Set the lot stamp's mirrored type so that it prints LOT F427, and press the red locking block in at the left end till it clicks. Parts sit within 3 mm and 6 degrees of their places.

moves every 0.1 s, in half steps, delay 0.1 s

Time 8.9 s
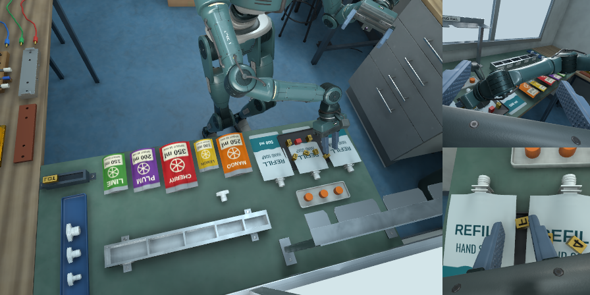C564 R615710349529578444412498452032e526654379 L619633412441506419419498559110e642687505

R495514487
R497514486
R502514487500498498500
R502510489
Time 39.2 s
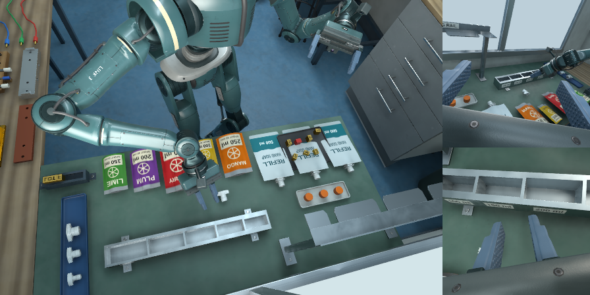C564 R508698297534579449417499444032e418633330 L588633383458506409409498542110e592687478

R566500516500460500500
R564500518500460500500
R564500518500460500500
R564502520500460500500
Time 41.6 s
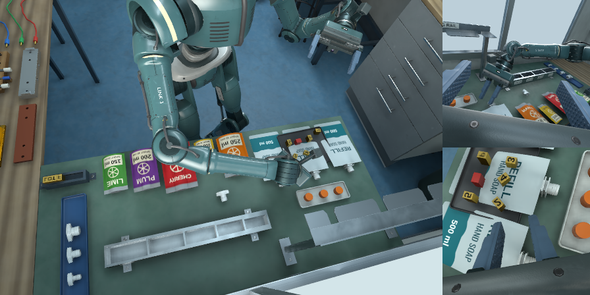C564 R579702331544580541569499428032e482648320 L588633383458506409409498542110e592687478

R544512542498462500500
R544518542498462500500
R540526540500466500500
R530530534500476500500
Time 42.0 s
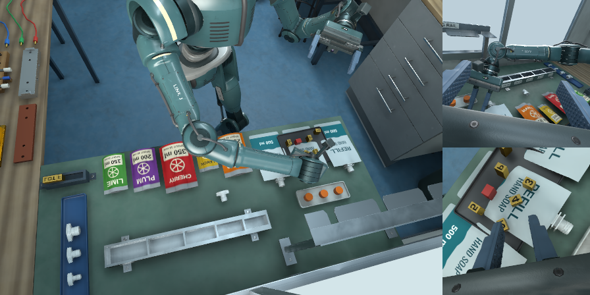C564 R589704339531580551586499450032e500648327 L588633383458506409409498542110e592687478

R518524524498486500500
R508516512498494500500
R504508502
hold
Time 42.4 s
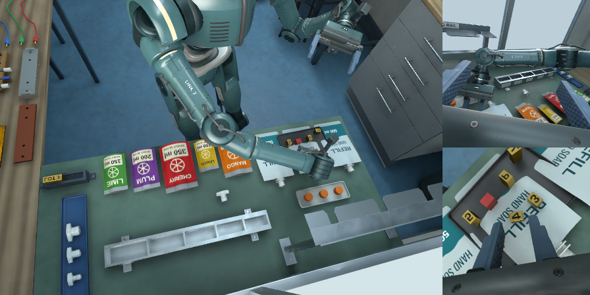C564 R593709345524581554592499461032e510649334 L588633383458506409409498542110e592687478

hold
hold
R500504502
R502510506
R504516512500500502500
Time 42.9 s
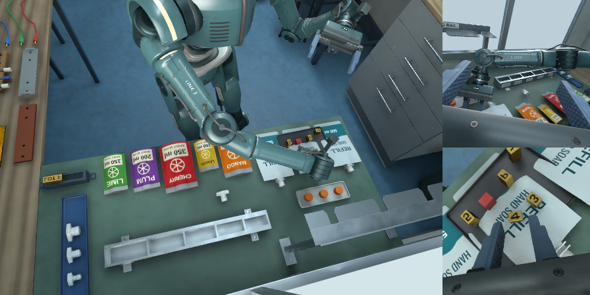C564 R594709345524581554592498461032e510649334 L588633383458506409409498542110e592687478

R504520514
R506522514
R506520512
R504512510
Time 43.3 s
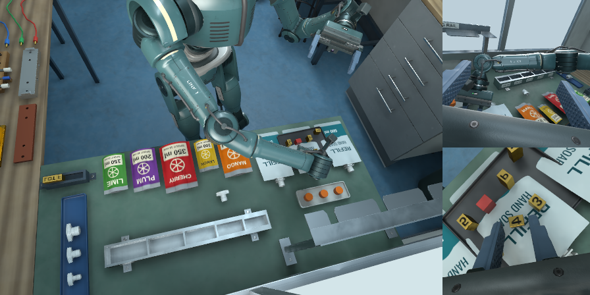C564 R594713347523581554592499461032e511651336 L588633383458506409409498542110e592687478

R502508504
hold
hold
R500498502
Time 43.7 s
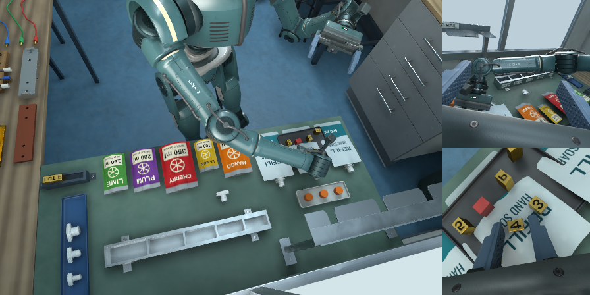C564 R595715348523581554592499461032e512652338 L588633383458506409409498542110e592687478

R500498502500500500468
R500500500
hold
hold
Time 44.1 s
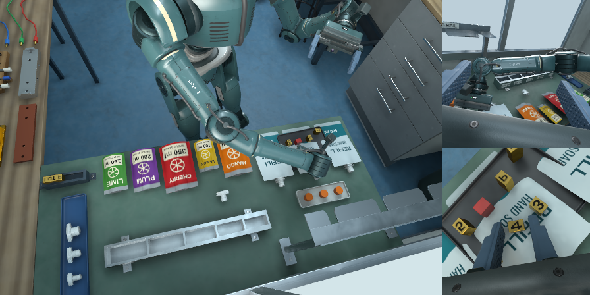C564 R595715348523581554592499461032e512652338 L588633383458506409409498542110e592687478

hold
hold
hold
hold
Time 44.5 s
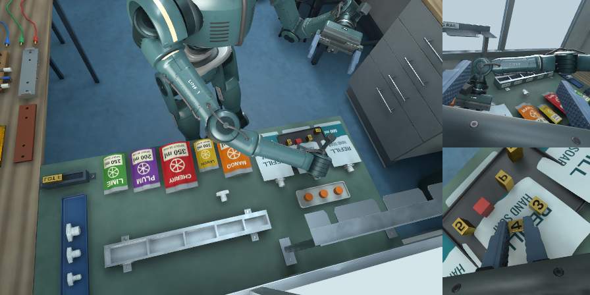C564 R595715349523581554592499461019e512652338 L588633383458506409409498542110e592687478

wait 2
R500492500
R500480500
R498460498500502500500
R494444494502506500500
R484442484502512500500
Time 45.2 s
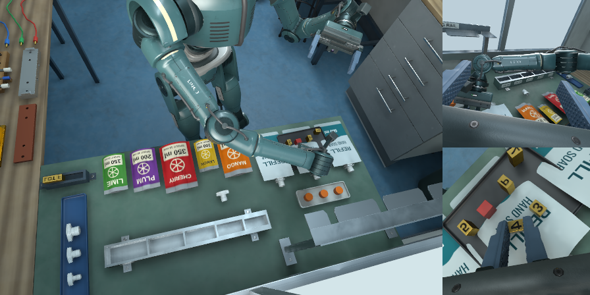C564 R595711349524581554592499461019e511650336 L588633383458506409409498542110e592687478

R474452476500522500500
R464470468500530500500
R456484462502536500500
R454494460502538500500
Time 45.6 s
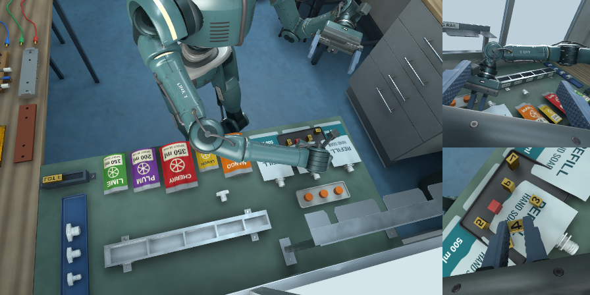C564 R590701344531581550585499447019e499648326 L588633383458506409409498542110e592687478

R452496460500540500500
R452496462500540500500
R450496462502540500500
R452496464502538500500e426484481
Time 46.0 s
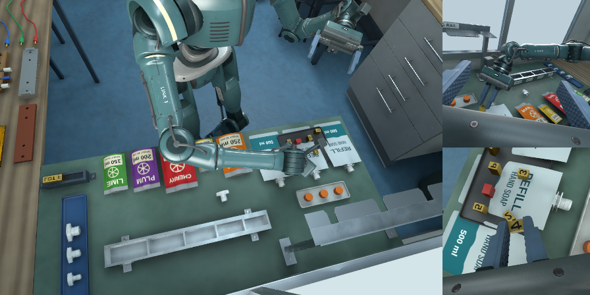C564 R580700336545580539567499426019e482647320 L588633383458506409409498542110e592687478

R450496464500538500500
R450494464500538500500
R448496464500540500500
R448496466502540500500
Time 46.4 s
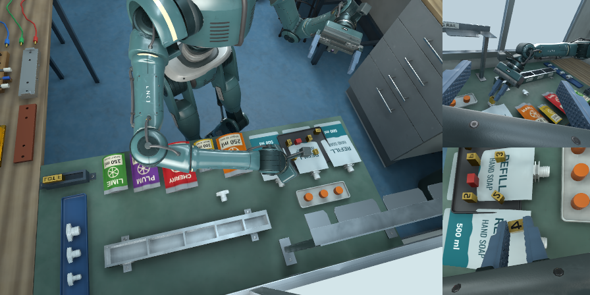C564 R570699329554580526544500410019e466644316 L588633383458506409409498542110e592687478

R448496466502540500500
R448498468500540502500
R448498468500540502500
R446498470500540500500
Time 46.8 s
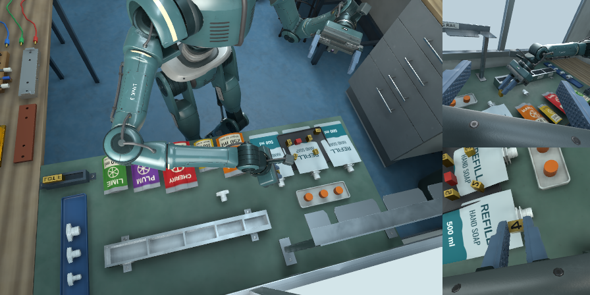C564 R559698322559580510516500401019e453642317 L588633383458506409409498542110e592687478

R446496470500540500500
R444496472500540500500
R444496472502540500500
R442498472502540500500
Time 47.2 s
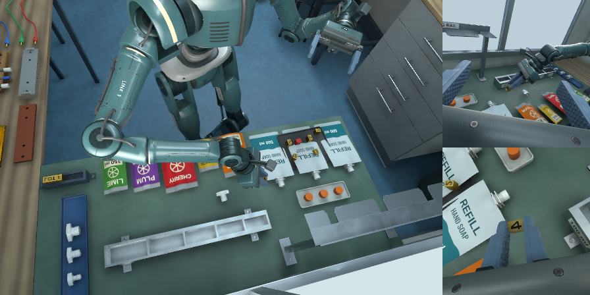C564 R547697316559580492487500401019e441640319 L588633383458506409409498542110e592687478

R442500474502540500500
R442498476500538500500
R440498476500540500500
R440498478500540500500
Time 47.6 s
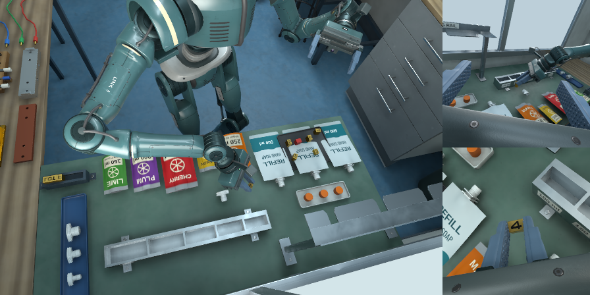C564 R535697311555580477460501408019e432639322 L588633383458506409409498542110e592687478

R438500480502540500500
R438500480502540500500
R438498480500540500500
R436498484500540500500
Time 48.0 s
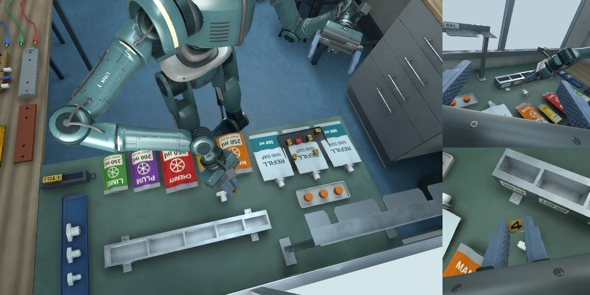C564 R522697306546581463436501424019e424637326 L588633383458506409409498542110e592687478

R434500486500540500500
R432500486500540500500
R432500486500538500500
R432500488500538498500
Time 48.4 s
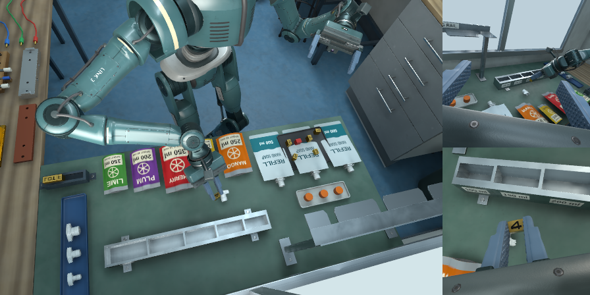C564 R509696303533581451416501445019e418634329 L588633383458506409409498542110e592687478

R432500490502540498500
R430500491502540498500
R428500493500540500500
R426502495500540500500
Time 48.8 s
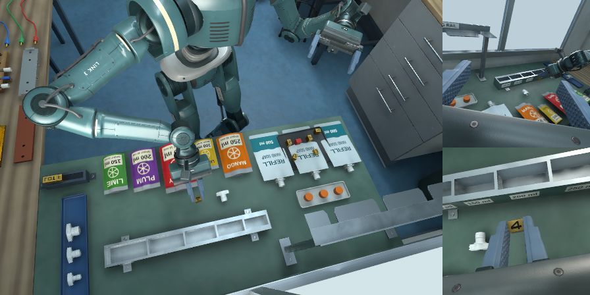C564 R494696301519581444404502471019e413629333 L588633383458506409409498542110e592687478

R426502495500540498500
R426502497500538498500
R424502499500540500500
R422502503500540498500
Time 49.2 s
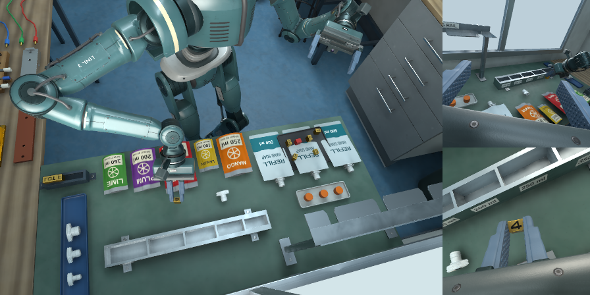C564 R479696300503580441400503500019e408624337 L588633383458506409409498542110e592687478

R420502503500540498500
R420502505500538498500e480476526
R418502507500538498500e480476530
R416502511500540498500
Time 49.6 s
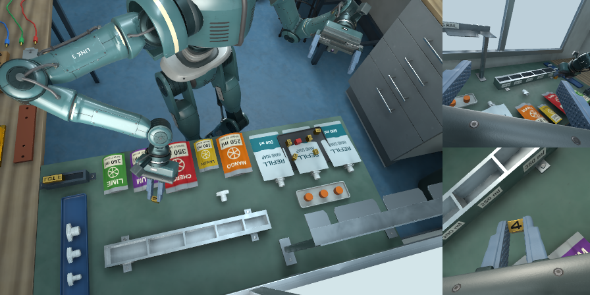C564 R462697301486580442404504528019e404618342 L588633383458506409409498542110e592687478

R414504513498540498500
R412504515498540498500
R412504517498540498500
R410504521498540498500
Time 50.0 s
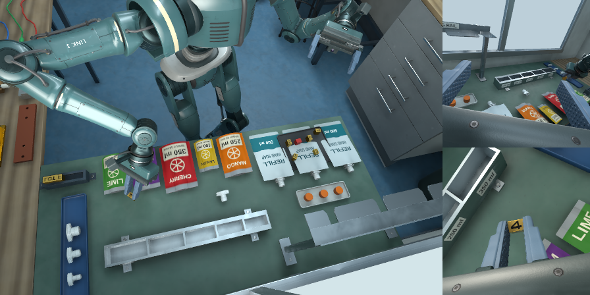C564 R444697303472580447416506555019e399612349 L588633383458506409409498542110e592687478

R408506523498538496500
R406506525498538496500
R404506529496540498500e486474542
R402506533496540498500
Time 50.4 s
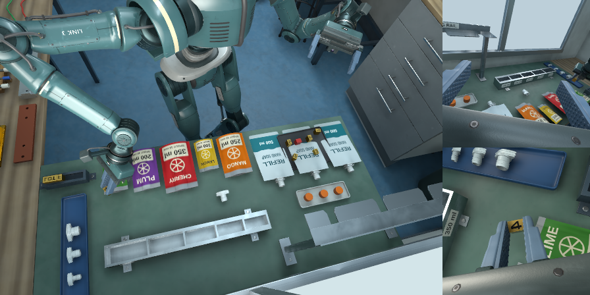C564 R425698308460580456436509576019e397605357 L588633383458506409409498542110e592687478

R402506535496538498500
R398506539496538498500
R400508541494538498500
R414510535496532498500
